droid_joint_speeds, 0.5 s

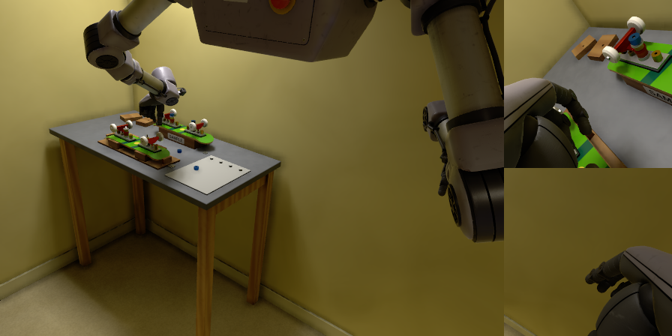R joints -36 30 139 9 -65 24, 306 -329 1006, 0 0 -100, 100 0 0, 96, tips 15 -12 123, 26 105 124, 5 106 125, -16 106 122, -40 102 103. L joints -27 52 85 10 -56 92, 284 685 897, -3 2 -100, -29 -96 -1, 17, tips 15 -24 108, 23 -69 110, 5 -43 74, -11 -40 66, -27 -38 59. Torso joints 764. Base. Camera -577 -342 1348, 76 49 -43, 57 -82 8

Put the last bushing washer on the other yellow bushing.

[-0.01, -0.01, 0.00, 0.00, 0.00, 0.00, 0.00, 0.000, 0.000, 0.000, 0.000, 0.000, 0.000, 0.000, 0.000, 0.000, 0.000, 0.000, 0.000, 0.000, 0.000, 0.000, -0.01, 0.01, 0.00, 0.00, 0.00, 0.01, 0.81, 0.000, 0.000, 0.000, 0.000, 0.000, 0.000, 0.000, 0.000, 0.000, 0.000, 0.000, 0.000, 0.000, 0.000, 0.000, 0.000, 0.104, -0.055, 0.004]
